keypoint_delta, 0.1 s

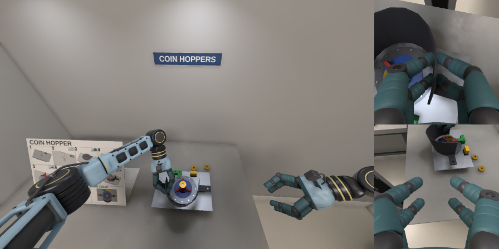R 274 436 179, -78 62 12, 15 0 99, 38, tips 19 -27 131, 19 27 131, -19 27 131, -19 -27 131. L -90 558 260, 18 79 -59, -98 8 -20, 0, tips 19 4 130, 19 -8 130, -19 -7 130, -19 5 130. Base. Camera 663, 0 63 78, 100 0 0

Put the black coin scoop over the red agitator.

R500500500t500500500i500500500m500501500r500500500 L500505501502500500502500501t500465470i500548445m500546446r500454446 B500500500
